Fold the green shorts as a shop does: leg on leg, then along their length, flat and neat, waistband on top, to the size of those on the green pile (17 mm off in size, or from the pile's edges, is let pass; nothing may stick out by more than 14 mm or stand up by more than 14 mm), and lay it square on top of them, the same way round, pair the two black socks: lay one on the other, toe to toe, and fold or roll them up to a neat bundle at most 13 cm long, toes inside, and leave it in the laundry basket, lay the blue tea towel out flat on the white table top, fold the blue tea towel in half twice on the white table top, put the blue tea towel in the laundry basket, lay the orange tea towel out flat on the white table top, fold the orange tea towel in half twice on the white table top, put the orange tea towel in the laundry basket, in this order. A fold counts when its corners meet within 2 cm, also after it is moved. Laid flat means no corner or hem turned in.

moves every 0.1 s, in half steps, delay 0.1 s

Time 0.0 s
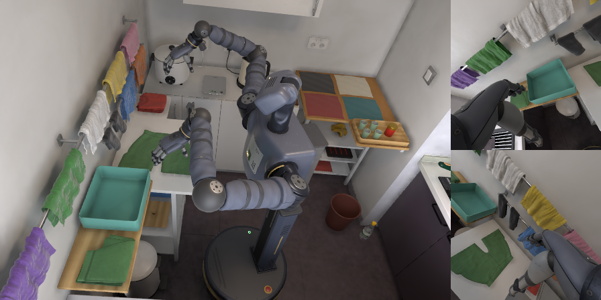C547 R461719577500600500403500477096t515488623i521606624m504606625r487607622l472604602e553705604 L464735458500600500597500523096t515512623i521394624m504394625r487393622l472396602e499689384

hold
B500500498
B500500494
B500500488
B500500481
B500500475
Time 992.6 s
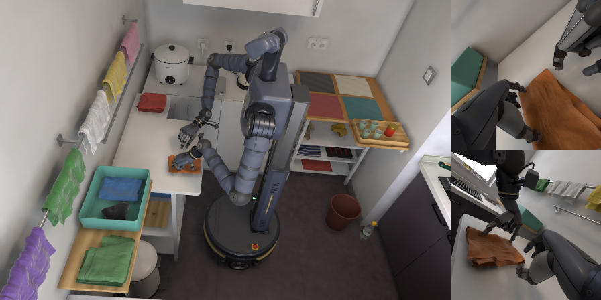C547 R470828561465580452453440435020t515522624i516571625m506543574r490540566l479539560e505753661 L469836529499600500600501500063t515506624i521400625m507457574r490460566l479460559e538797462

R527500499498496501500 L499484502499510498500
R513498497 L499490502501510498500
L500498500501506498500
hold
hold
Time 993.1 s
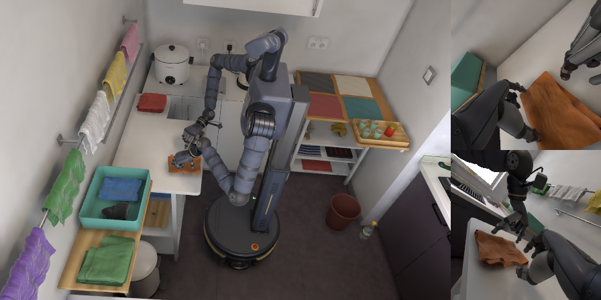C547 R474828561466579450455439434020t515522624i516571625m506543574r490540566l479539560e509755663 L469833530500600500600500495063t515506624i521400625m507457574r490460566l479460559e537796460

R504500499 L499496502500504500500
R509500498 L499494504501510498500
R514498495500498500500 L501492504499518496500
R516498494500496500500 L500490506499522496500
R519500493 L498488508499524496500
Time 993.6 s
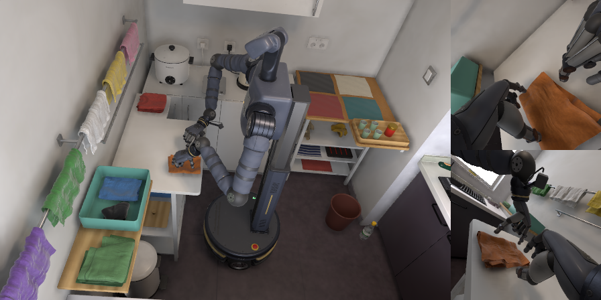C547 R476828560466579450456439434020t515522624i516571625m506543574r490540566l479539560e509756663 L469832530502600499599498485063t515506624i521400625m507457574r490460566l479460559e535795459

R519500493498498499500 L497490510499526496500
R517500492498496501500 L497492510499528496500
R517500492 L497494510499526496500
R515500490500498500500 L497498510499526496500
R513500489500498500500 L497500512499526496500
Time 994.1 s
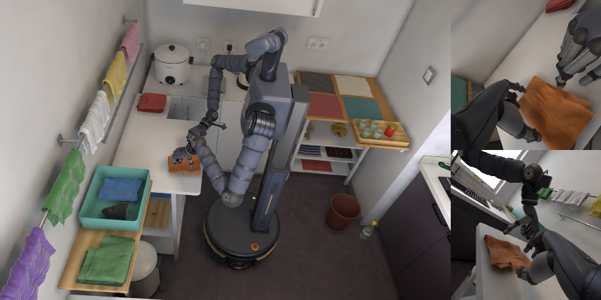C547 R481828558467579448458438434020t515522624i516571625m506543574r490540566l479539560e510757663 L468829533505600497592494462063t515506624i521400625m507457574r490460566l479460559e529791456

R511502489 L497500512499526496500
R511504489 L497502512499528496500
R511504489 L496504513499528498500
R511504489 L496506513499526498500
R510502488 L496506515499524498500
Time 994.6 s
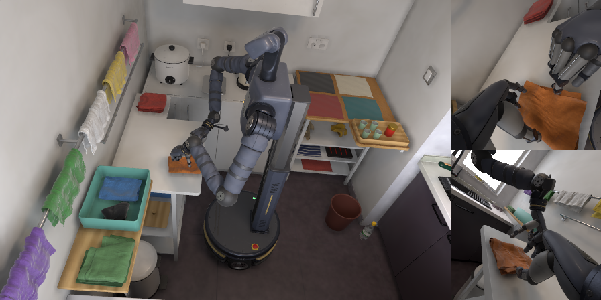C547 R484828556467579448458438433020t515522624i516571625m506543574r490540566l479539560e510759662 L467830536507600494581491442063t515506624i521400625m507457574r490460566l479460559e522788454

R507504489 L494506513499524498500
R505504491e492504492 L497506512499520498500
R504502493 L498506508499514498500
hold
hold
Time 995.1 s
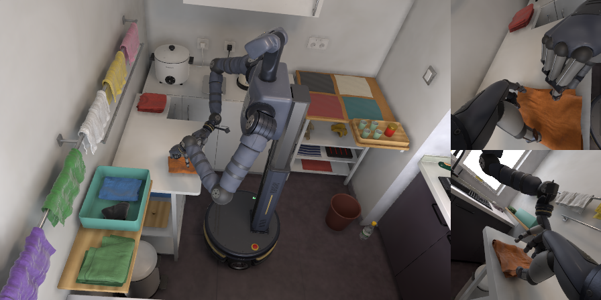C547 R486829553467579448458438433020t515522624i516571625m506543574r490540566l479539560e509761660 L466832539508599491568488428063t515506624i521400625m507457574r490460566l479460559e517787455

hold
R500502500
hold
R499502498 L500502500
R499504496
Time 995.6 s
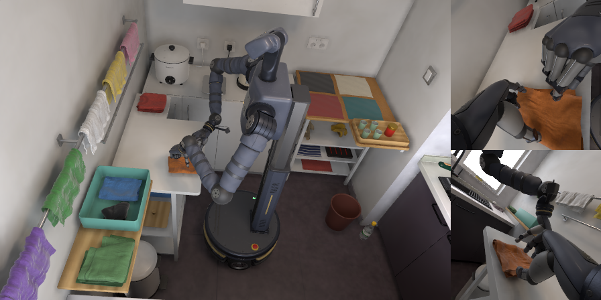C547 R486830553467579448458438433020t515522624i516571625m506543574r490540566l479539560e509761660 L466832539508599491568488428063t515506624i521400625m507457574r490460566l479460559e517786455

R497508495 L500502500
R495510495 L500504500
R497510495 L500506500
R499512498 L500506500
R498514499 L500504500
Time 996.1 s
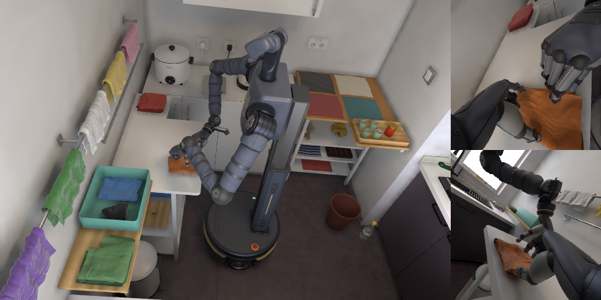C547 R485832551468579448458438433020t515522624i516571625m506543574r490540566l479539560e508762658 L466833539509599491568488428063t515506624i521400625m507457574r490460566l479460559e517787455

R499516502 L500506500
R499514502 L500506500
R500514500 L500508500
R500512500 L500510500
R500510500 L500512500
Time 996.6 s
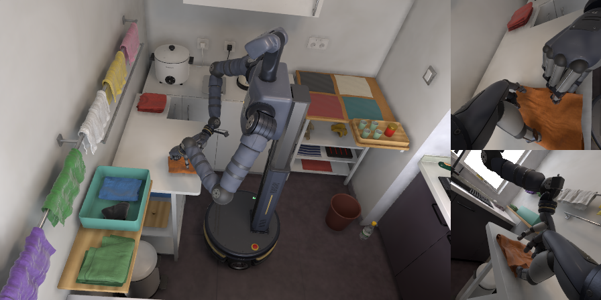C547 R485836552467579448458438433020t515522624i516571625m506543574r490540566l479539560e509764657 L466835539509599491568488428063t515506624i521400625m507457574r490460566l479460559e518787456

R500508500 L500512500
R500508500t499498501 L500512500
R500508500t499496501 L500512500
R498508499 L500510500
Rt499492501
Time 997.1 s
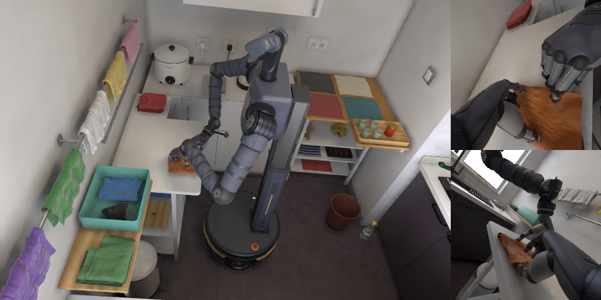C547 R485837552467579448458438433015t515527624i516571625m506543574r490540566l479539560e509765656 L466837539508599491568488428063t515506624i521400625m507457574r490460566l479460559e519788456

Rt500491501
Rt500490501
Rt500489502
Rt499488502
Rt499488502
Rt499487502 L496504499
Rt499486502 L494504500
R499508502 L492504500
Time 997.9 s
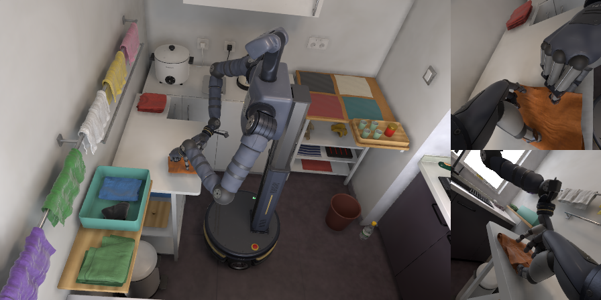C547 R485837551467579447459438433016t515526624i516571625m506543574r490540566l479539560e509765656 L466838539508599492568489427063t515506624i521401626m507457574r490460566l479460559e519788456

Rt500485501 L492504500
L489504501498500499500
Rt500484501 L489504501
R499508502501500498500t500484502 L489504501
Rt500483502 L492504500
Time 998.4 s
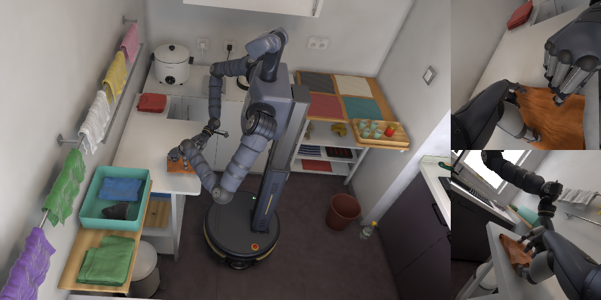C547 R485837551467578447459438433017t515525624i516571625m506543574r490540566l479539560e509765656 L464838539508599492568489427062t515506624i522402626m507457574r490460566l479460559e518788457

R501510502 L492504500
Rt500483501 L492504500
Rt500482501 L492504500
hold
hold
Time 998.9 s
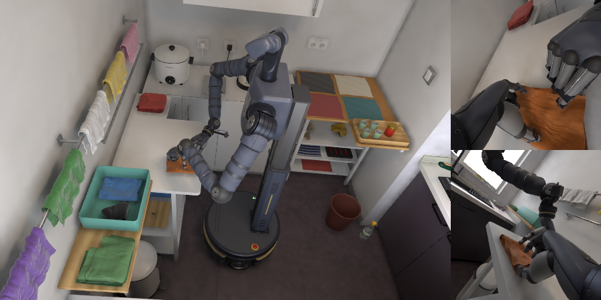C547 R485836551467578447458438433018t515525624i516571625m506543574r490540566l479539560e509765656 L463838540508599492568489427062t515506624i522402626m507457574r490460566l479460559e517788458

Rt500481501
hold
Rt500480501
L494504498
Rt500479500
L494504498
L494504500
R501512504t500479501 L492504500
hold
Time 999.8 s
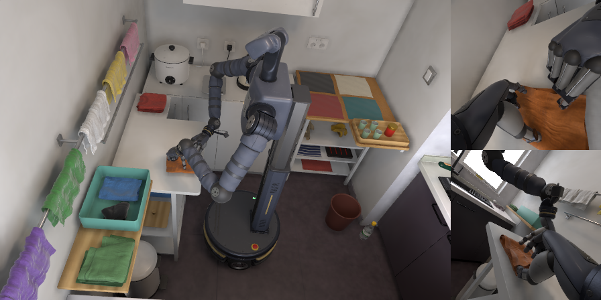C547 R485836551467578447458438434019t515523624i516571625m506543574r490540566l479539560e509765656 L462838540508599492567489427062t515506624i522403626m507457574r490460566l479460559e516787458

Rt501479501
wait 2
R501508504
R501506504
R500502506
R502498507e497492503
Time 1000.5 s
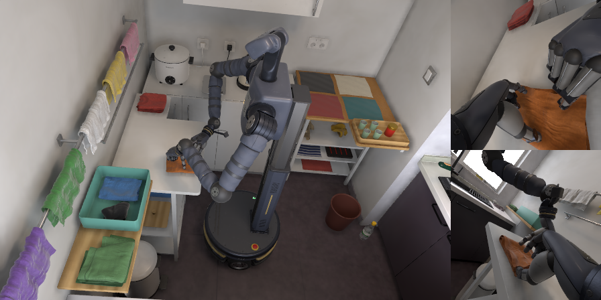C547 R484836551467578447458438434022t515521624i516571625m506543574r490540566l479539560e509765657 L462838540508599492567489427061t515506624i522403626m507457574r490460566l479460559e516787458

R503496511t501484500
R505496512t502489500
R506492508t502493500 L496504499
R504486501t502497500
R499482496t501506500
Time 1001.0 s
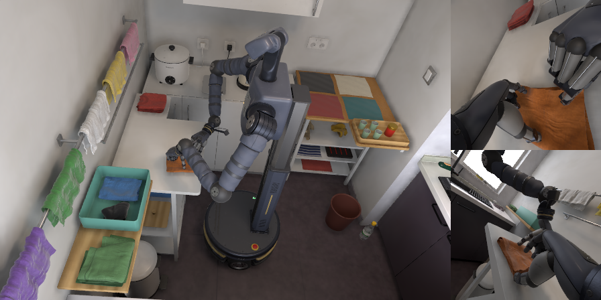C547 R485834553468579448458438433033t515510625i516571625m506543574r490540566l479539560e509763658 L462838540508599492567489427061t515506624i522403626m507457574r490460566l479460559e516787458

R498484491t499513500
R499492489t499513499
R499496487t499509499
R499500487
R498500485t500502500
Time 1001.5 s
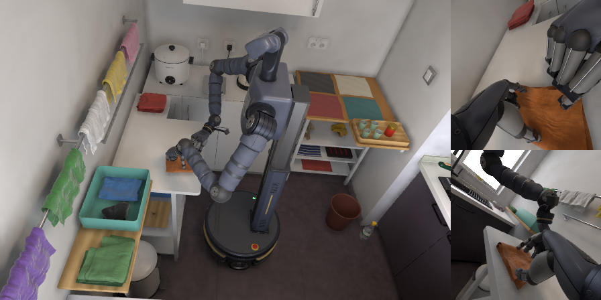C547 R485831551468579448458439433022t515520624i516571625m506543574r490540566l479539560e508762658 L461838540508599492568489427063t515506624i521401626m507457574r490460566l479460559e516787458

R497500487
R499500489
R500502494
hold
hold
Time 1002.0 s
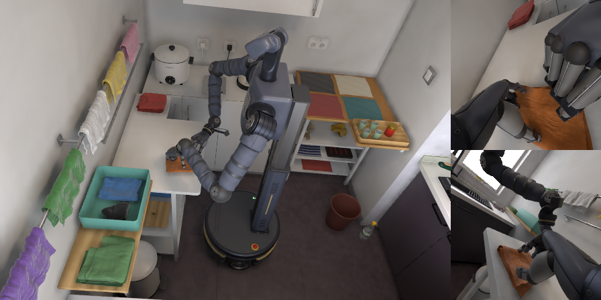C547 R485831548468579448458438433020t515522624i516571625m506543574r490540566l479539560e507764656 L461838540508599492568489427063t515506624i521401626m507457574r490460566l479460559e516787458

hold
L503502497
L505500497
L505496497
L505494497
L502492499
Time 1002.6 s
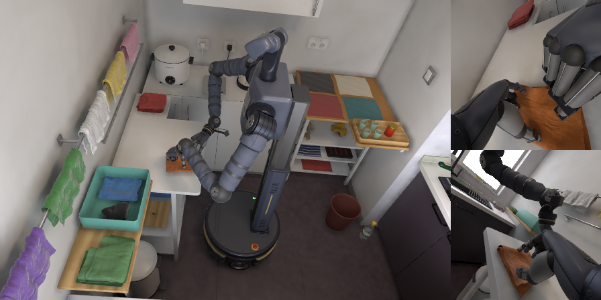C547 R485831548468579448458439433020t515522624i516571625m506543574r490540566l479539560e507764656 L462837540508599491568488427063t515506624i521400625m507457574r490460566l479460559e516787458

L502490501
hold
hold
hold
R498498506500504500500t500505500i499496500 L501492498
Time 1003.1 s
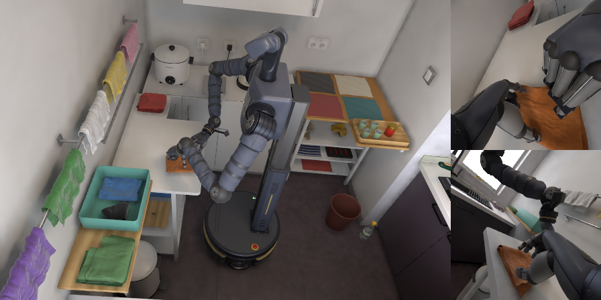C547 R485831548468579448458439433020t515522624i516571625m506543574r490540566l479539560e507764656 L463836540508599491568488428063t515506624i521400625m507457574r490460566l479460559e516787458

R498494514499510502500 L501482498
R499492520499518502500i500496500e512502510 L503474497
R500492521498522501500t500503499i500497499 L507472496
R500496521498522501500t500507498i501493498m500500498r500501498l500500498 L515476492
R499498518499522502500t500501500i500499500m500501500r500501500l500499500 L520484489500502500500e503488480
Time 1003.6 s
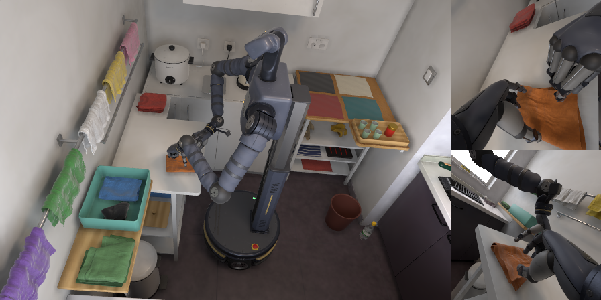C547 R484829552460578452450437440012t515528624i515567625m506543574r490540566l479539559e510764658 L464830539508599491568488428063t515506624i521400625m507457574r490460566l479460559e515786456

R498500516499520502500t500503500i500497500m500500499r500500499l500500499 L527490485500504500500
R499500512499516502500t501506499i501494499m500500497r500500497l500500498 L534490480500504500500
R499502510499514502500t500497501i500501501m500500501r500500501l500500501 L543492479501504498500
R499500510499516502500r500500502 L548494478501504498500
R498500508498516501500i499505501r500500502 L548496478500504500500
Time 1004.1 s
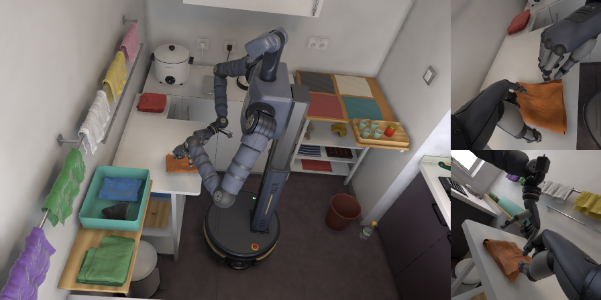C547 R483829557452577458442436449007t515531624i516563625m506543572r490540565l479539559e514767659 L473827534508599491565488425063t515506624i521400625m507457574r490460566l479460559e519784450

R499500504498516499500 L547498480500504500500
R498504501500512500500 L545502486500504500500
R498506499500510500500 L542506489
R498508499500508500500 L542508489500502500500
R498508499500508500500e497510489 L542512489500504500500
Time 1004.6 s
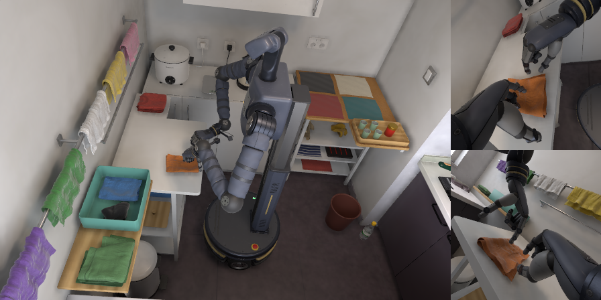C547 R483830558447577464436436457013t515527625i515566625m506544574r490540566l479539560e517771657 L485828530507599491563488424063t515506624i521400625m507457574r490460566l479460559e527782442

R498512499500508500500 L542514491
R496512499500508500500 L537516494
R498510499500506500500 L530514496501502498500
R498506499500504500500 L522512496
R500504500 L511506499
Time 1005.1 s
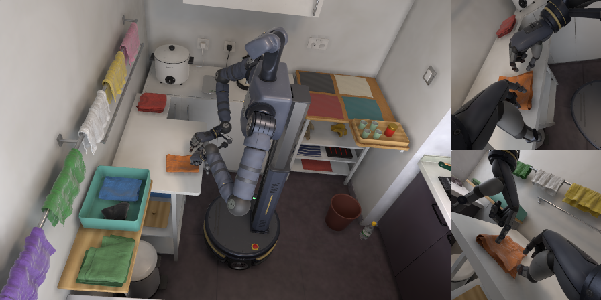C547 R482832558445577467434436461013t515527625i515566625m506544574r490540566l479539560e517774655 L494831528507599491562488422063t515506624i521400625m507457574r490460566l479460559e534781439

hold
hold
hold
R500502500 L502502501
R501504502 L504504499
R503506503 L506508500
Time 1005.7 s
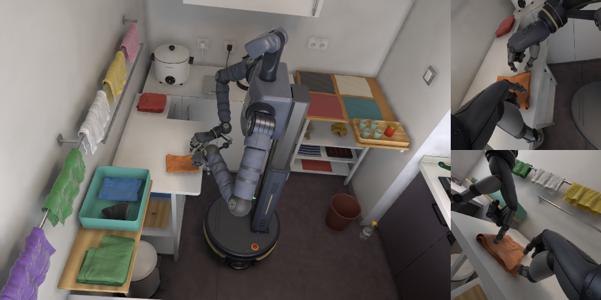C547 R482833558445577467434436462013t515527625i515566625m506544574r490540566l479539560e517775654 L495832528508599491561488422063t515506624i521400625m507457574r490460566l479460559e535781438

R503508503502502501500 L506512500
R501508502 L504512501498500501500
R502508501 L502512501
R502510501 L502512501
R500510500 L500514500
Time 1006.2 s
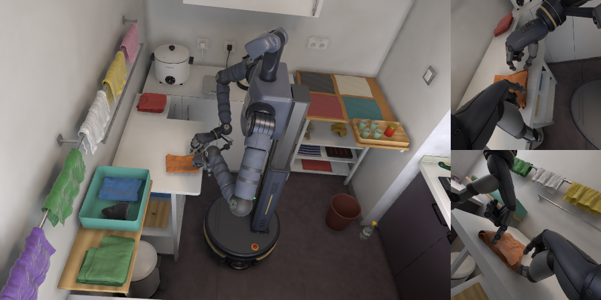C547 R482835558444577468433436462013t515527625i515566625m506544574r490540566l479539560e518776654 L497835528507599490561488422063t515506624i521400625m507457574r490460566l479460559e536781439

R500510500 L498512499
R500510500 L498512499
R500508500 L498510499
R500508500 L498506499
hold
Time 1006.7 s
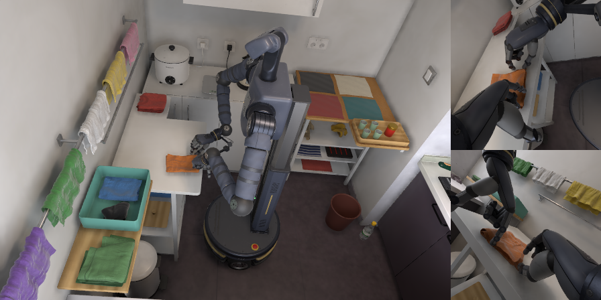C547 R482837558444577468434436462010t515530624i515566625m506544574r490540566l479539560e519777653 L496838528507599490561488422063t515506624i521400625m507457574r490460566l479460559e537782439

R499506502500500500500t500495501
hold
Rt500493501 L500502500
R498504499
Rt500492501
R499504498t500491501
R499504496t500491502
R500506494t500491502
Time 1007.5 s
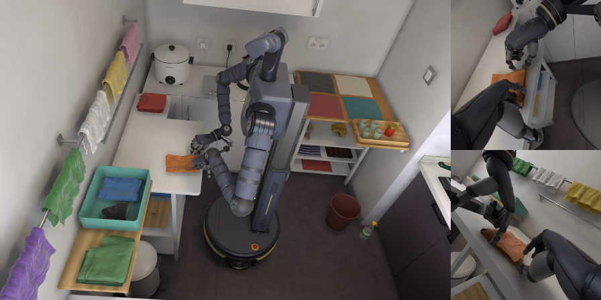C547 R482837558444576468434436462010t515530623i515566625m506544574r490540566l479539560e519777653 L496838528507599490561488422063t515506624i521400625m507457574r490460566l479460559e537782439

R500506494t501491502 L498502499
R500506494
R500506492t502490502
R500506492t502490502
Rt503489502
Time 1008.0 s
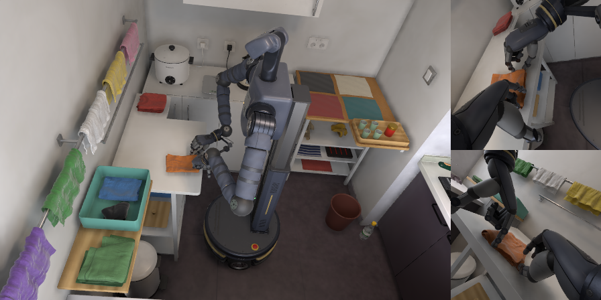C547 R483837557444576468434436462011t514529624i515566625m506544574r490540566l479539560e519778652 L496838528507599490561488422063t515506624i521400626m507457574r490460566l479460559e537782439

R501506496
Rt503489502
hold
Rt504488502
hold
Rt504488502
R500506500
R500502500
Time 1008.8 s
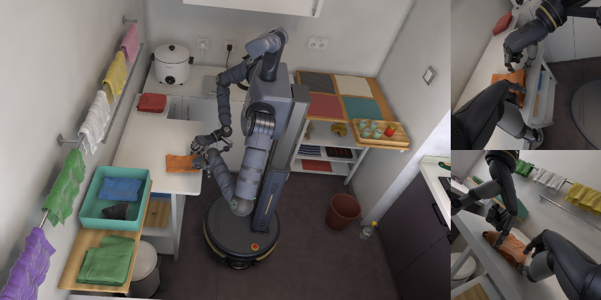C547 R483837556444576468434435462012t515528624i515566625m506544574r490540566l479539560e518778651 L496838528507599490561488422063t515506624i521400626m507457574r490460566l479460559e537782439

R500500500t503487502e494496498
R500500500
R501500498
R502500499t501491501
R503502497t500492501 L500502500
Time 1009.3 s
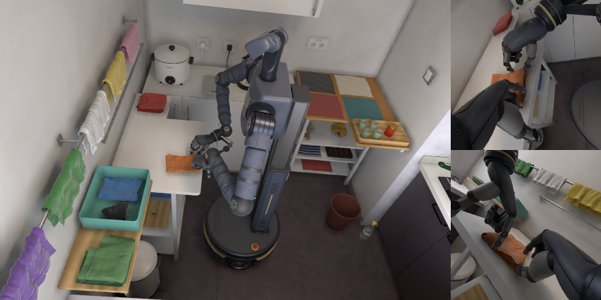C547 R482836556444576468434436462016t517524625i515566625m506544574r490540566l479539560e518777651 L496838528507599490561488422063t515506624i521400626m507457574r490460566l479460559e537782439

R502502494t500494500
R502502492t500495500
R502504492t500497500
Rt500498500
R501504498t500499500
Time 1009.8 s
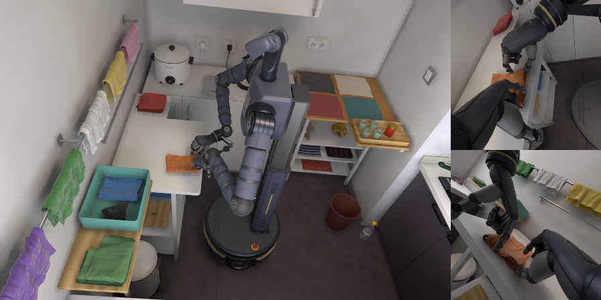C547 R483836554444577468434436462018t515522625i515566625m506544574r490540566l479539560e518778651 L496838528507599490561488422063t515506624i521400626m507457574r490460566l479460559e537782439

R499506498t500499500
R499508498t500501500
R500510500
R500510500t500500501
R498508499t500498501
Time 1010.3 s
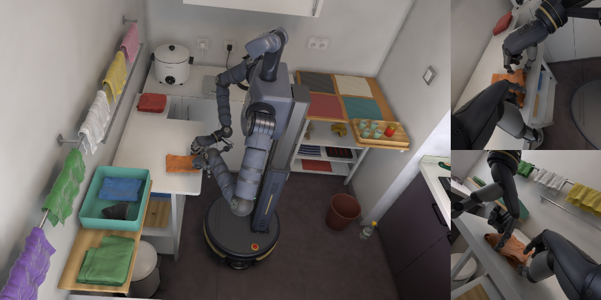C547 R483837554444577468434436462013t515527624i515566625m506544574r490540566l479539560e518778650 L496838528507599490561488422063t515506624i521400626m507457574r490460566l479460559e537782439

R498506499
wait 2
Rt500494501
hold
R497506503t500493501
R496506505
R496506507t499492501
R495506509t498491501
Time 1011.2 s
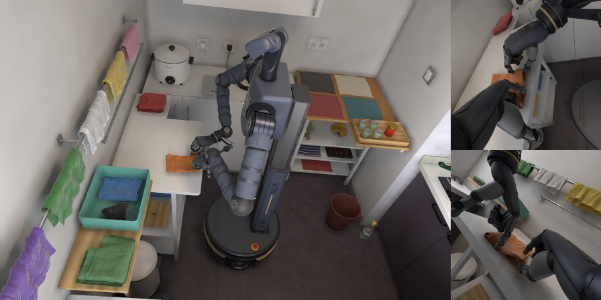C547 R483837554444577468434436462010t517530624i515566625m506544574r490540566l479539560e518778650 L496838528507599490561488422063t515506624i521400625m507457574r490460566l479460559e537782439

R497506512
R497506512t497490501
R496506513
R496506513t496489501
R497506512
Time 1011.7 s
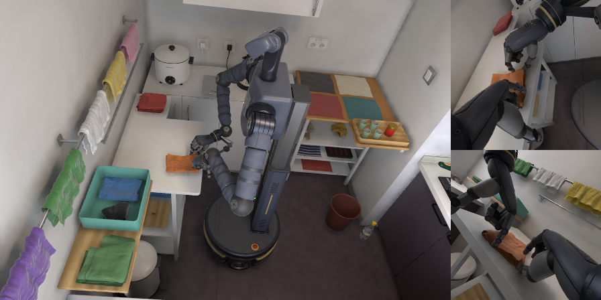C547 R482837557444576468434436462010t516530624i515566625m506544574r490540566l479539560e518777652 L496838528507599490561488422063t515506624i521400625m507457574r490460566l479460559e537782439

R495506509t496488502
R494506507
R491506504
R489508503t497488502
R489508501t497488501
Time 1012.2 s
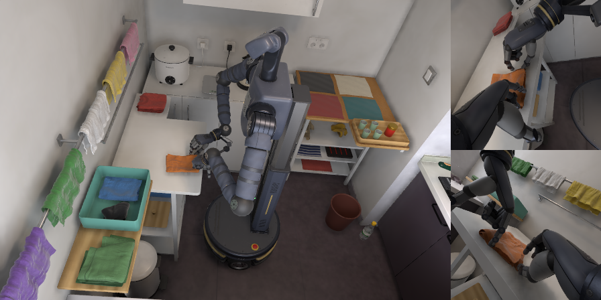C547 R481837558444576468434435462012t515528624i515566625m506544574r490540566l479539560e518777653 L496838528507599490561488422063t515506624i521400625m507457574r490460566l479460559e537782439

R489508501
Re491500495
Rt497489502
R496508501
hold
